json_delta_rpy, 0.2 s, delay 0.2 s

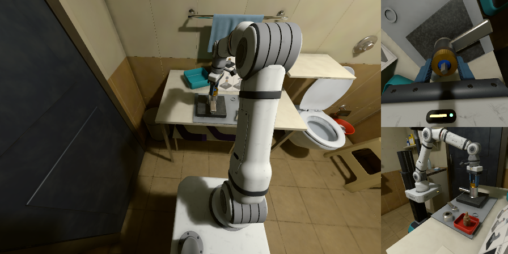R 631 58 145, 1 0 -100, -88 47 0, 49. Base. Camera -3 155 622, 59 4 -80, 7 -100 0

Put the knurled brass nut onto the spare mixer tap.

{"arm": {"position": {"x": -0.6, "y": -0.2, "z": -0.1}, "rotation": {"roll": -0.1, "pitch": 0.1, "yaw": -23.6}, "grip": 0.36}}
